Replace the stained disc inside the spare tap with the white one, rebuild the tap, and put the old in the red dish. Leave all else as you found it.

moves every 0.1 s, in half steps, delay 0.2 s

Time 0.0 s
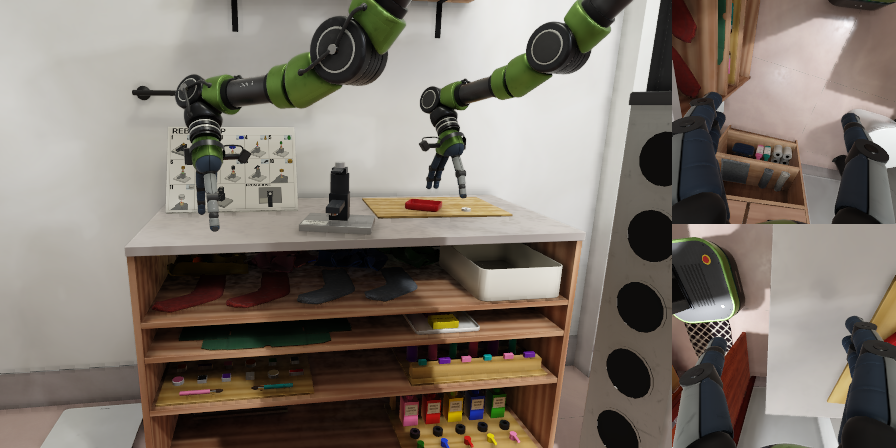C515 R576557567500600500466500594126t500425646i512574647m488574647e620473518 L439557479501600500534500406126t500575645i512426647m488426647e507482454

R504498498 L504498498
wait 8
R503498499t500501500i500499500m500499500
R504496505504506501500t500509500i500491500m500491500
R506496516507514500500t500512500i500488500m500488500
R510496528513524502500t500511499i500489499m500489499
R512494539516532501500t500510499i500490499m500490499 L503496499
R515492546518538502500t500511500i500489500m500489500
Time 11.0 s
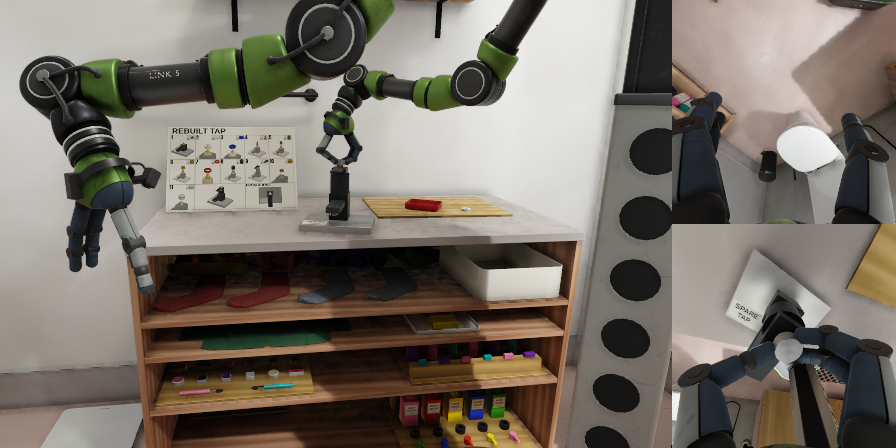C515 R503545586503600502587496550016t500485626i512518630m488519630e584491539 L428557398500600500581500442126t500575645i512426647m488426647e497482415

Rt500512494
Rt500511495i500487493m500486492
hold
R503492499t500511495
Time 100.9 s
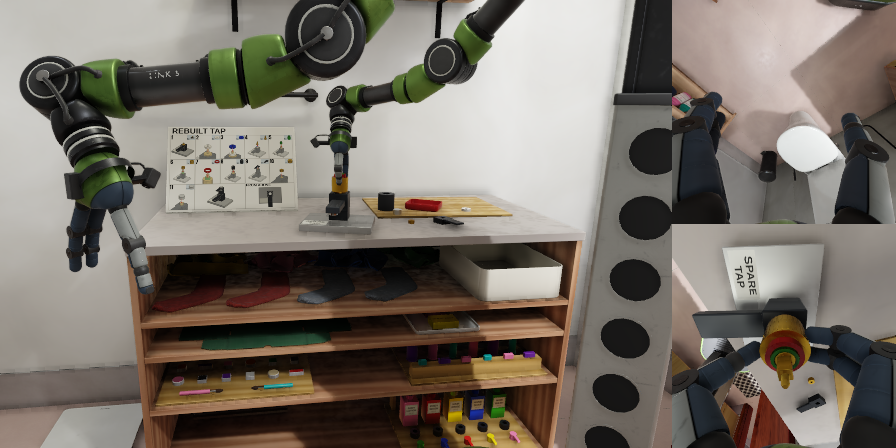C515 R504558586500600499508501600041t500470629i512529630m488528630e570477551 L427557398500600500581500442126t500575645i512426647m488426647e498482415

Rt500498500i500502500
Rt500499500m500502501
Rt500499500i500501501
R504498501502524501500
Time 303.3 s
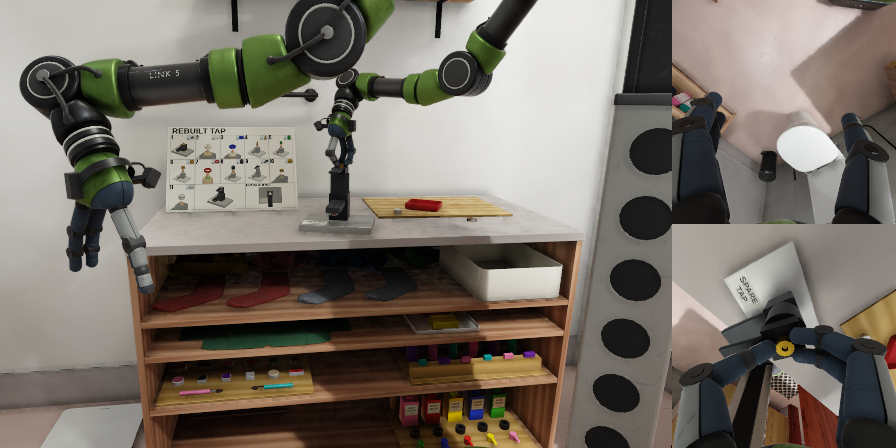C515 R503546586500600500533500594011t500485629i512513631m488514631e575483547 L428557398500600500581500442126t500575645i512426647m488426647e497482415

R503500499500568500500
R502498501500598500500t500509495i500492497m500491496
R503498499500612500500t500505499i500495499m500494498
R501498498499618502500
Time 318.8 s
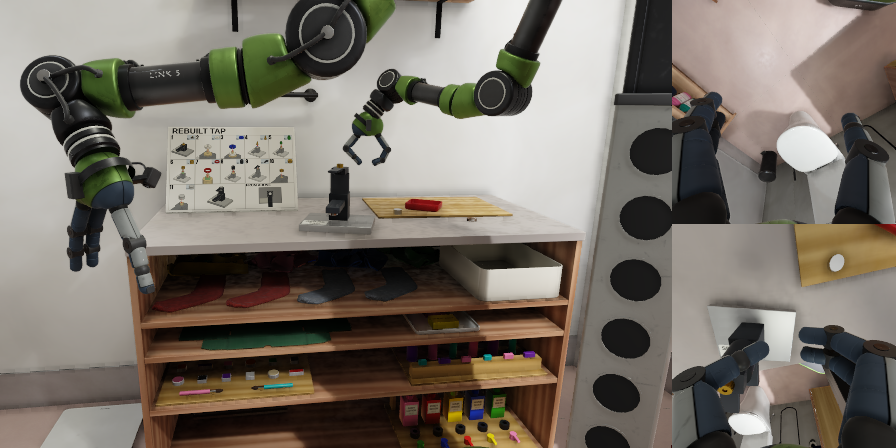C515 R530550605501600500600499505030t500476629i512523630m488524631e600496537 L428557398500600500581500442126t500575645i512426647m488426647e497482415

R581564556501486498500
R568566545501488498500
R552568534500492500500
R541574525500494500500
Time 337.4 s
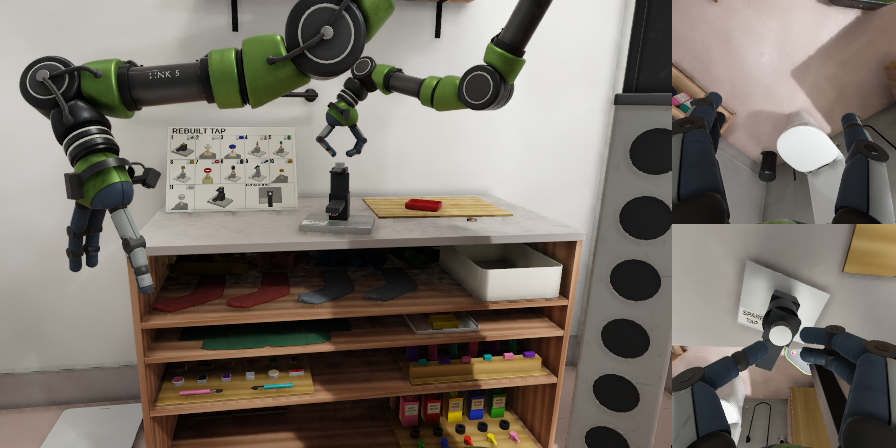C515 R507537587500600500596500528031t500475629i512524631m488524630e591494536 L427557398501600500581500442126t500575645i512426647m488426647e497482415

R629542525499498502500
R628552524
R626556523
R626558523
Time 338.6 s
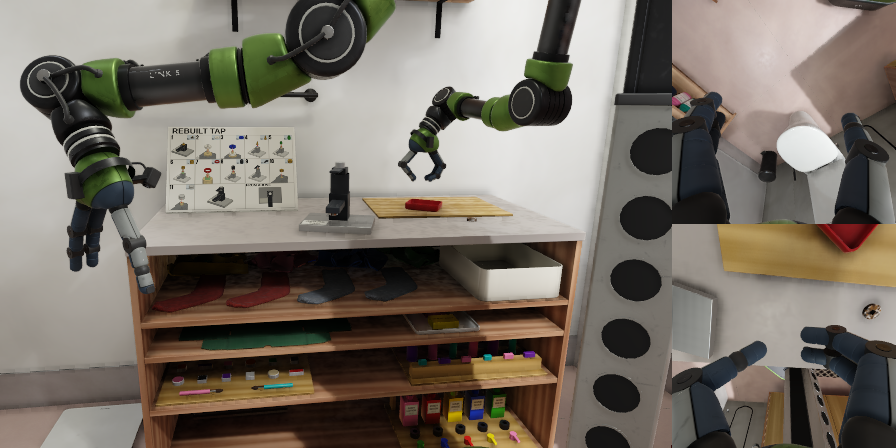C515 R569560599498600499595502530033t500474629i512524631m488524630e616501523 L428557398500600500581500442126t500575645i512426647m488426647e497482415

R624558522
R623558524500498500500
R611560520
R593562518
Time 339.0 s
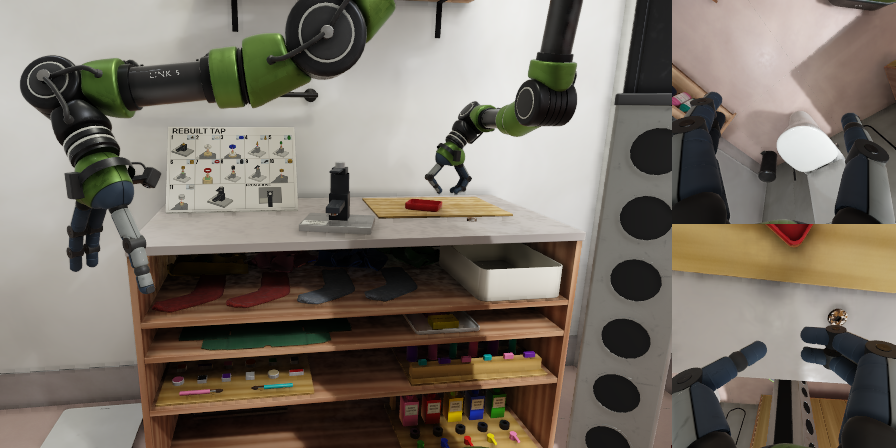C515 R589570603497600499595503530033t500474629i512524631m488524630e618501524 L428557398500600500581500442126t500575645i512426647m488426647e497482415

R569558512
R542550506
R521534502
R507520500
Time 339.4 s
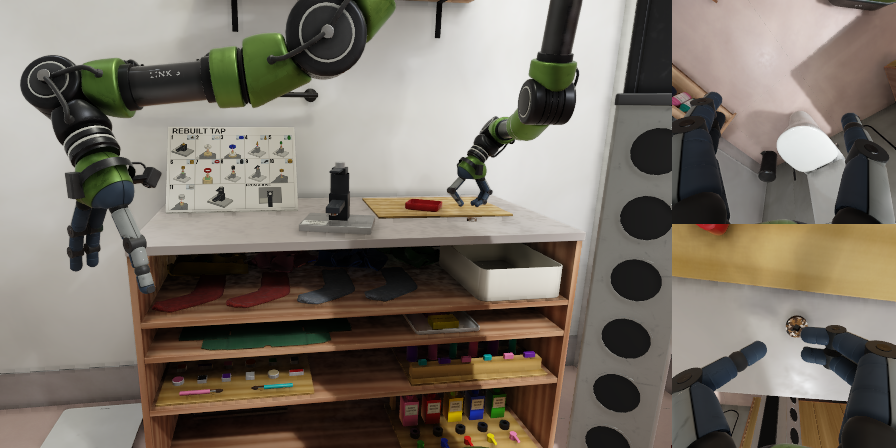C515 R605581606497600499595503531033t500474629i512524631m488524630e620500529 L428557398500600500581500442126t500575645i512426647m488426647e497482415

hold
hold
hold
hold
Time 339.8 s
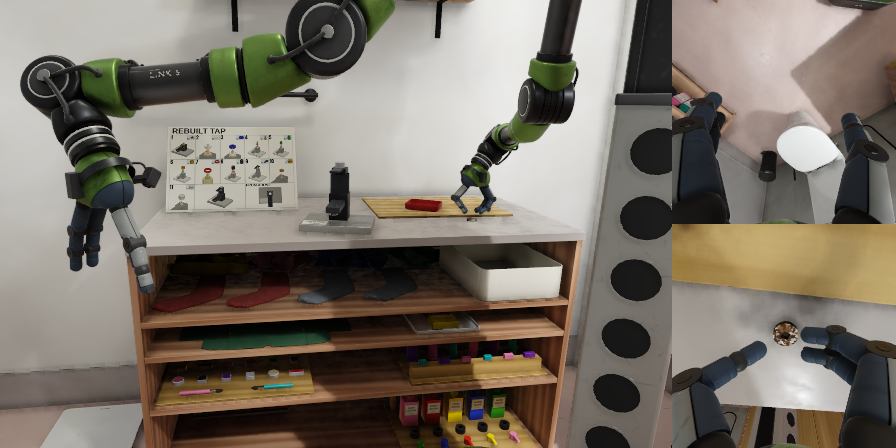C515 R605584606498600499595503531033t500474629i512524631m488524630e620500530 L428557398500600500581500442126t500575645i512426647m488426647e497482415

hold
hold
hold
R500500500
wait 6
R501506498
R503514499
R504522498
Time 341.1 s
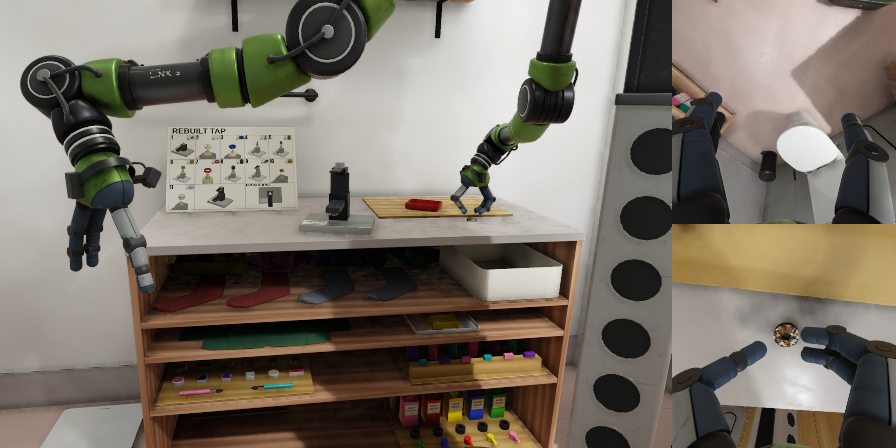C515 R605584606498600499595503531033t500474629i512524631m488524630e620500530 L428557398500600500581500442126t500575645i512426647m488426647e497482415

R504526498
R503526499
R503520499t500503500i500496500m500496500
R503512499t500504500i500495500m500495500
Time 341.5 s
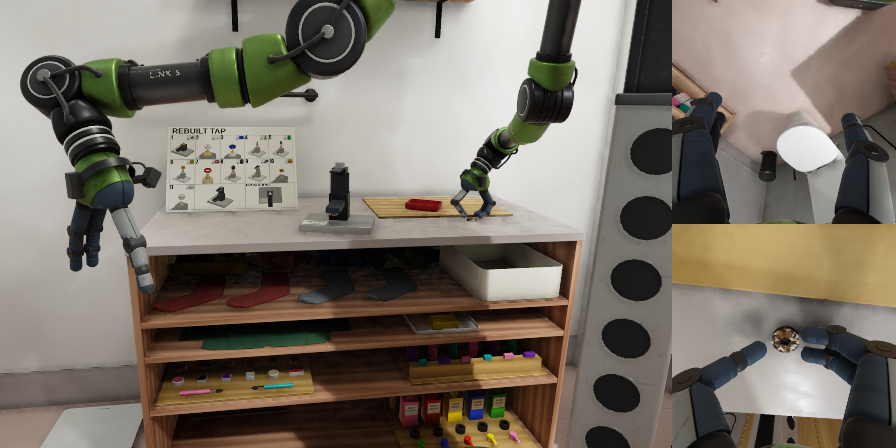C515 R605588606498600499595503531033t500474629i512524631m488524630e620500532 L428557398500600500581500442126t500575645i512426647m488426647e497482415

R501506498t500504500i500495500
Rt500504500i500496500m500496500
Rt500504500
Rt500501500i500499500m500499500
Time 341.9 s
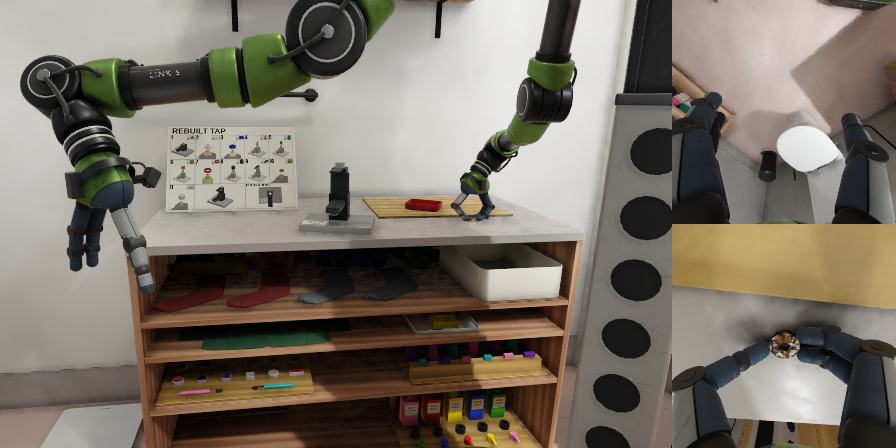C515 R605589606497600499595503531024t500478629i512520630m488519630e620500533 L428557398500600500581500442126t500575645i512426647m488426647e497482415

Rt500502499i500498499m500498499
R503496499t500504498i500497498m500497498
R503486499
R503476499t500505498i500496499m500496499
R503470499
R501476498
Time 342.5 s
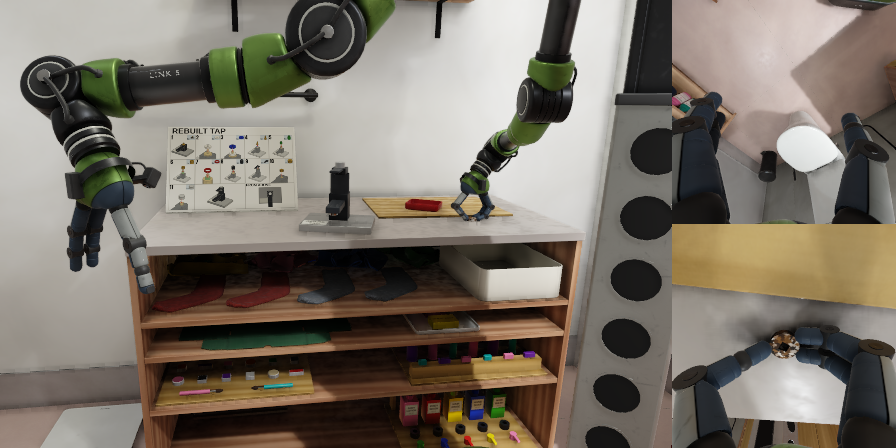C515 R605588606498600499595503531023t500479628i512519630m488519630e620500532 L428557398500600500581500442126t500575645i512426647m488426647e497482415

hold
hold
hold
hold
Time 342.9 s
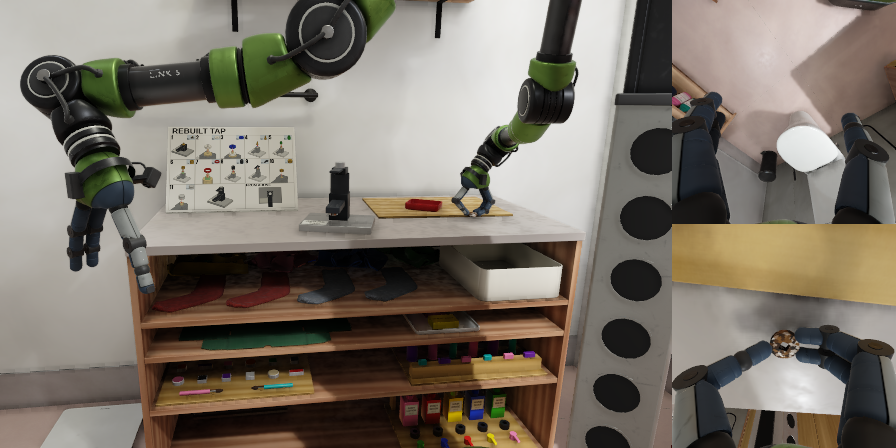C515 R605585606498600499595503531022t500479628i512519631m488519631e620500531 L428557398500600500581500442126t500575645i512426647m488426647e497482415

R501488503500502500500
R497476505500506500500
R485466519500518500500
R472462532500530500500
R461466544500540500500
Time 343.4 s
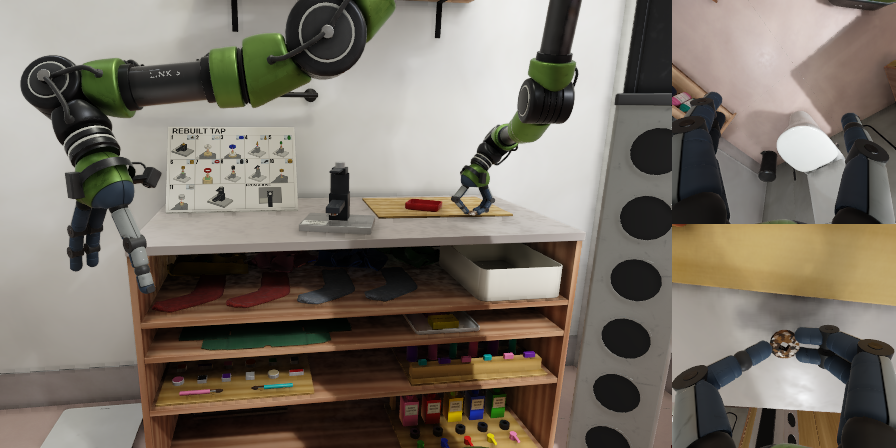C515 R605583606498600499596503529022t500479628i512519631m488519631e620500530 L428557398500600500581500442126t500575645i512426647m488426647e497482415

R455472550500544500500
R456478552502546501500
R453480553502548501500
R454482551502548501500
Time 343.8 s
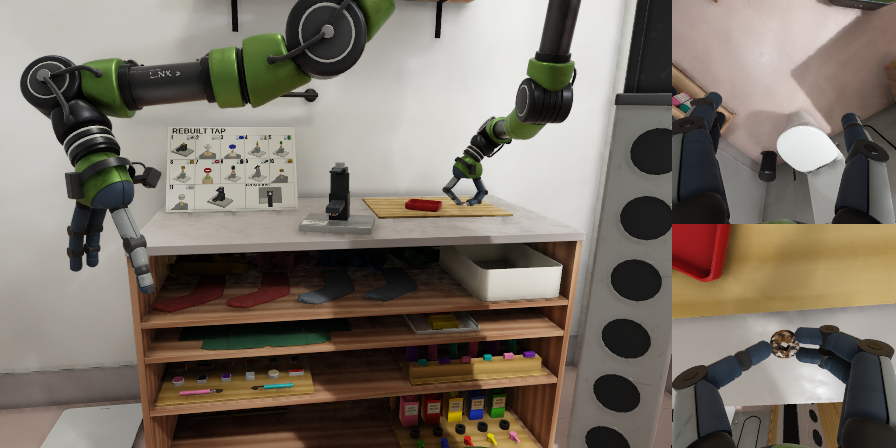C515 R599577614498600499600502507022t500479628i512519631m488519631e619500532 L428557398500600500581500442126t500575645i512426647m488426647e497482415

R454482551502548501500
R454482551502548501500
R456482552502548501500i500495498m500495498
R456482552500548500500
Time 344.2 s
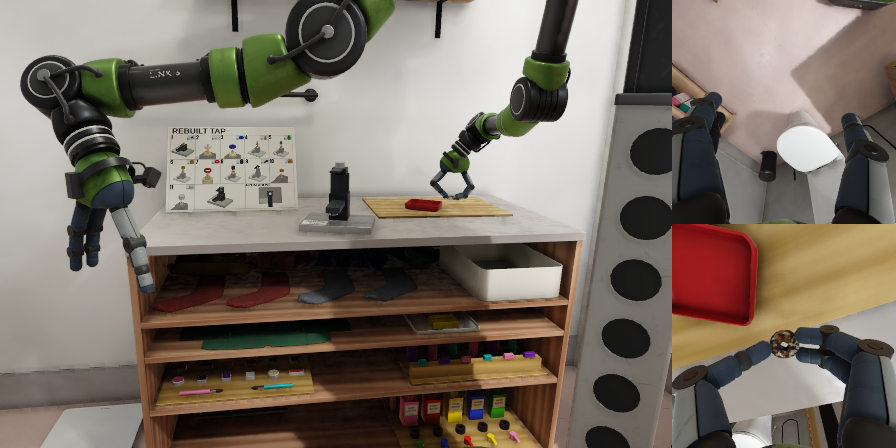C515 R591574622498600500598502480022t500479628i512519631m488519631e617499535 L428557398500600500581500442126t500575645i512426647m488426647e497482415

R456482552500548500500
R454482551502548501500
R453484553502546501500
R455494550502546501500
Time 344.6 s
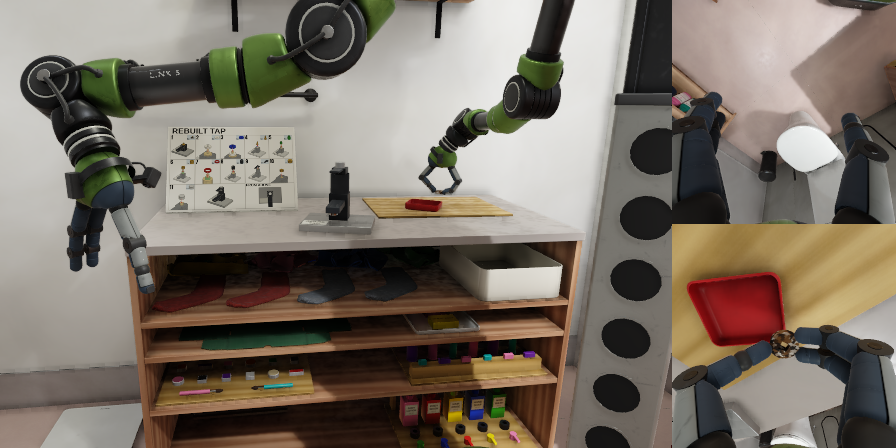C515 R582571633498600501587502450022t500479628i512519631m488519631e614497540 L428557398500600500581500442126t500575645i512426647m488426647e497482415

R458504549502544501500
R471518533502532501500
R482524520502520501500
R493520507
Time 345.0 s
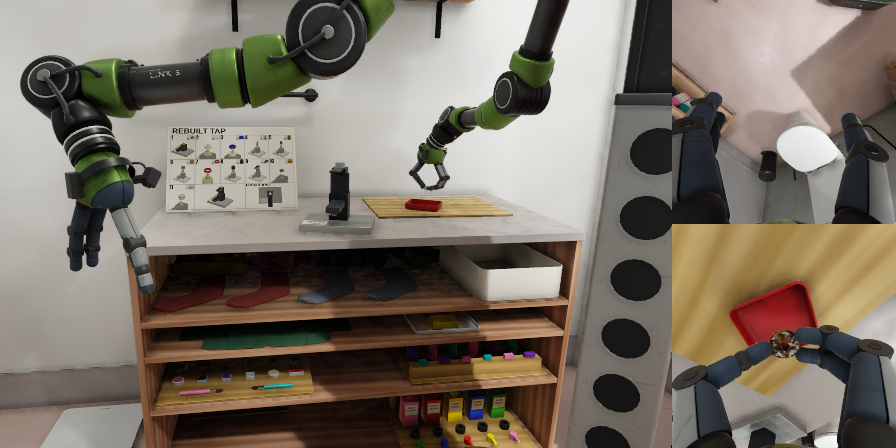C515 R575571640498600501573502432022t500479628i512519631m488519631e610495546 L428557398500600500581500442126t500575645i512426647m488426647e497482415

hold
hold
hold
hold
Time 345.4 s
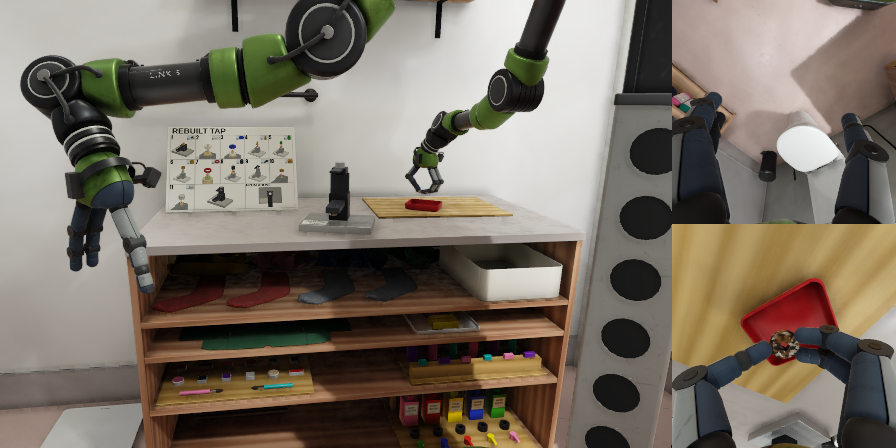C515 R574574642498600502569503428022t500479628i512519631m488519631e609494548 L428557398500600500581500442126t500575645i512426647m488426647e497482415

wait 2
R501508498
R502520497
R501536496
R499546497
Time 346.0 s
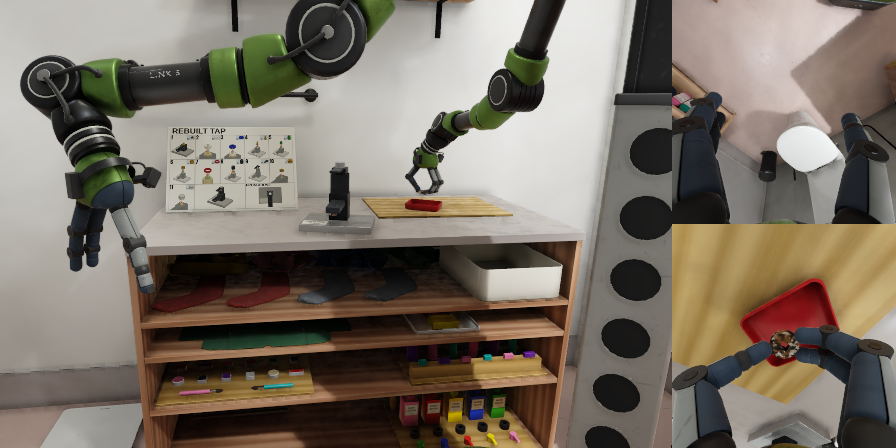C515 R574576641498600502569503428022t500479628i512519631m488519631e609494548 L428557398500600500581500442126t500575645i512426647m488426647e497482415

R501546498
R500542500
R501532498
R501522498t500503499i500496498m500496498
